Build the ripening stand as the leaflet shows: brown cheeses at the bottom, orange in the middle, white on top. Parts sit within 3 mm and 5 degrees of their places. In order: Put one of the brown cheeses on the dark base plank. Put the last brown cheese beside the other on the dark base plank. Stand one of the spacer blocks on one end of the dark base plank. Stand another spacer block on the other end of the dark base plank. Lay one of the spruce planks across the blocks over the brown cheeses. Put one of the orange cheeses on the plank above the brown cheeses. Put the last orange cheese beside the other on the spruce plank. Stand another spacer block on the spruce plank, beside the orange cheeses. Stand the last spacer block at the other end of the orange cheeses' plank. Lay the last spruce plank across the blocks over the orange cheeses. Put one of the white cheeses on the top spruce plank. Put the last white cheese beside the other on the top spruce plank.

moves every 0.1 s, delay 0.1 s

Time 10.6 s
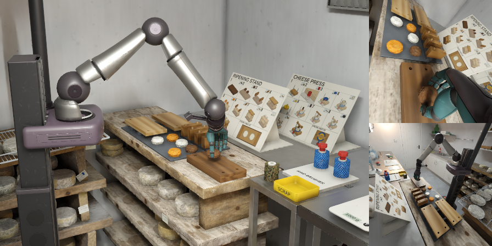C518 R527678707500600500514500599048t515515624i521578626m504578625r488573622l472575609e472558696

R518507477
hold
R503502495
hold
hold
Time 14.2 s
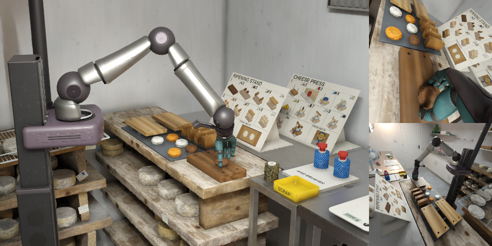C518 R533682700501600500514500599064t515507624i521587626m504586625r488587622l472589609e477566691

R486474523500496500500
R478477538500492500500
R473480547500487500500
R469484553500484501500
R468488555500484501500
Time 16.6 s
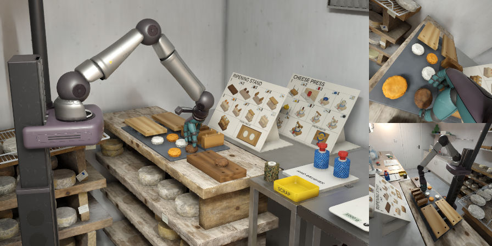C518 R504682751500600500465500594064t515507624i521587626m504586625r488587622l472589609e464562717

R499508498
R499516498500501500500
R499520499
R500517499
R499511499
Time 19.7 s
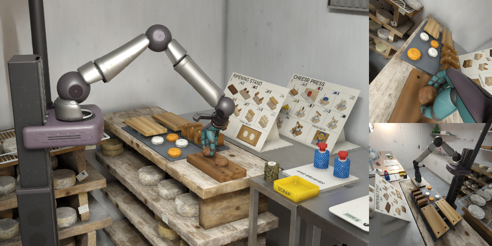C518 R522680718500600500465500594048t515515624i521578625m504578625r488572622l472574609e474565701

hold
hold
hold
R499503500
R498506500
R498508500
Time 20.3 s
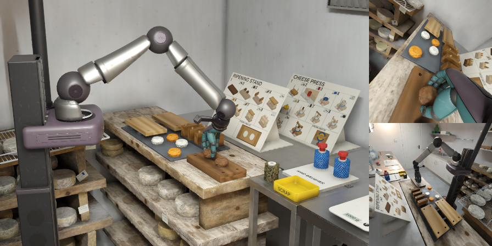C518 R523681717500600500466500594048t515515624i521578625m504578625r488572622l472574609e475567700

R499507500
hold
R499501499
hold
hold
hold
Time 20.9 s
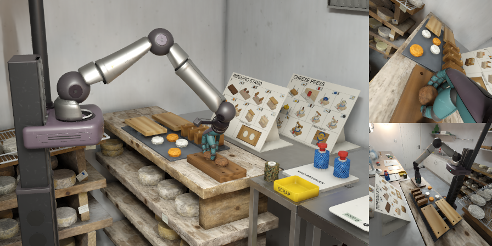C518 R523684717500600500466500594048t515515624i521578625m504578625r488572622l472574609e476568701

Rt500505500i499497500m500498500
Rt500502500i500499500m500499500
R499498499t500499500i500501500m500501500r500501500l500501500
R499496499t500497500i500503500m500503500r500504500l500504500
R499488499t500495500i500505500m500505500r500506500l500506500
R499480501501501500500t500484500i500516500m500516500r500522500l500520498
R500474507501505500500t500477499i500524499m500523500r500524501l499526494
R501474515501511500500t500480499m500520500r500520500l500519493
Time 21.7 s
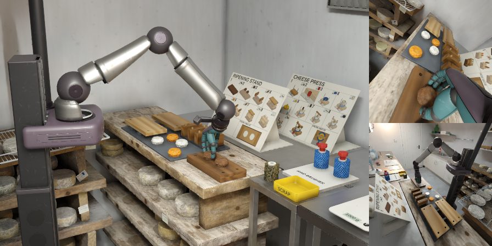C518 R523681718500600500466500594064t515507625i521586626m504586626r488582622l472584610e475566701

R502479520500517500500r500512499
R502485522500521500500r500508499l500505497
R503490522500522500500
R503492522501523500500l500504498
R502494523501523500500
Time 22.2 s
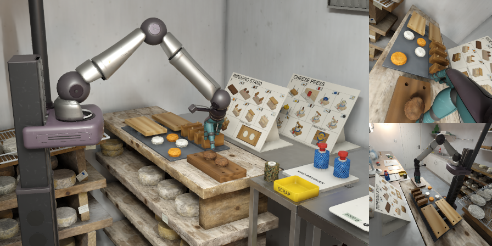C518 R524673726500600500488500599096t515488623i521606624m503606626r487607622l472602604e469559704

R502495523501524499500
R502496523501523499500
R502497523501523499500
R503497523501523500500
R502498524501524500500
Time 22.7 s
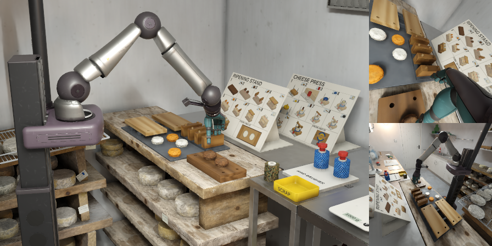C518 R525671736501600502522498598096t515488623i521606624m503606626r487607622l472605602e463554708

R502498523500524500500
R502498524500523499500
R502499523500523499500
R503499523501523499500e490497511
R503500523501523499500
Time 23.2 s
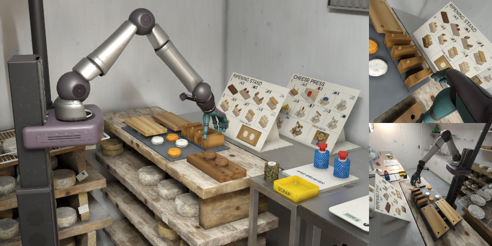C518 R526671746501600502554498584096t515488623i521606624m503606626r487607622l472605602e458552714

R502500523501523500500
R502501524501523500500
R502502526501522499500
R503504528500517499500e495509516
R503506527500512499500e498512515
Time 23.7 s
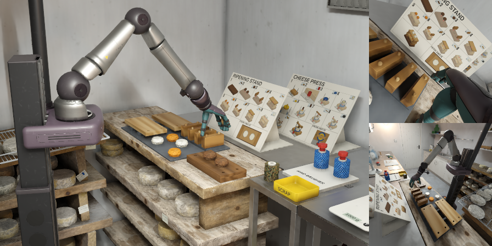C518 R528671757502600502579497562096t515488623i521606624m503606626r487607622l472605602e454552719

R502505519e500510510
R501502510e500507507
hold
hold
hold
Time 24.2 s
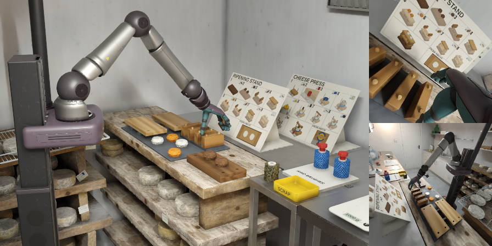C518 R529673765503600502585496553096t515488623i521606624m503606626r487607622l472605602e453555723

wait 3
R498500498
hold
hold
R498500499
hold
